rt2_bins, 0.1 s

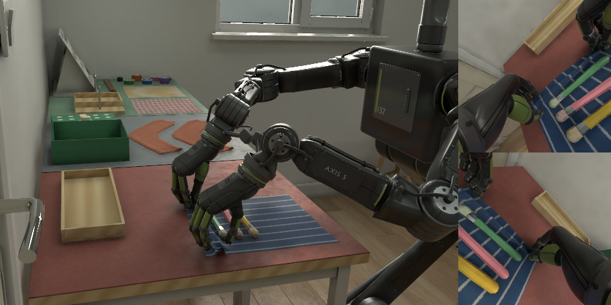R 616 19 16, -2 -2 -100, 99 17 -2, 0, tips 15 43 126, 22 54 127, 3 52 126, -12 47 122, -27 49 109. L 614 215 25, 0 -1 -100, -98 18 0, 27, tips 15 -26 125, 21 -68 126, 4 -68 125, -13 -68 122, -28 -70 109. Base. Camera 874 1030 476, -31 -90 -31, -95 31 4

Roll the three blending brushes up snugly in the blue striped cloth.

0 128 128 128 128 128 128 255 128 128 128 128 128 128 128 128 128 128 128 128 128 128 128 128 128 124 128 128 128 183 128 128 128 128 128 128 128 128 128 128 128 128 128 128 128 128 128 128
